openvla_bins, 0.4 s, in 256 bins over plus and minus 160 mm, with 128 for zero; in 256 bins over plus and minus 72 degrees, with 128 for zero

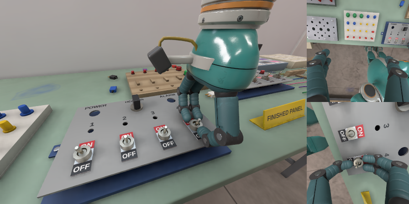R 76 45 196, 0 84 55, -14 -55 83, 20, tips 0 -19 130, 12 18 131, -12 18 131. L -360 -177 -110, 0 84 55, 95 -16 25, 126, tips 0 75 145, 12 -74 147, -12 -74 147. Base. Head -18 33. Camera 182, 0 -84 -55

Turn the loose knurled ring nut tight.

128 128 128 128 51 77 40 128 128 128 128 128 128 128 128 128 128 128 128 128 128 128 255 128 128 128 128 128 128 128 128 128 128 128 128 128 128
